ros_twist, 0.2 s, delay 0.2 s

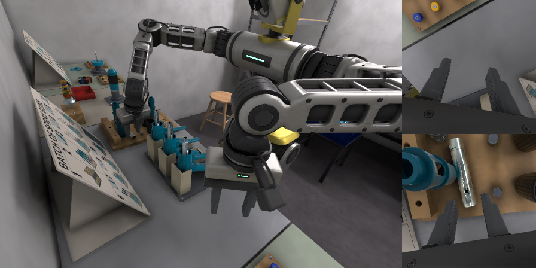R 456 -252 39, 2 -29 -96, -100 -9 0, 32. L 469 290 184, 0 0 -100, 76 -65 0, 48. Base. Camera 672 426 497, -54 -63 -56, -80 60 8

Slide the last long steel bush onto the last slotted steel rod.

right_twist: {linear: {x: -0.002, y: -0.007, z: -0.023}, angular: {x: 0.00, y: 0.00, z: 0.00}}
right_gripper: {position: 0.032}
left_twist: {linear: {x: 0.000, y: 0.000, z: 0.000}, angular: {x: 0.00, y: 0.00, z: 0.00}}
left_gripper: {position: 0.048}
cmd_vel: {linear: {x: 0.000, y: 0.000}, angular: {z: 0.00}}
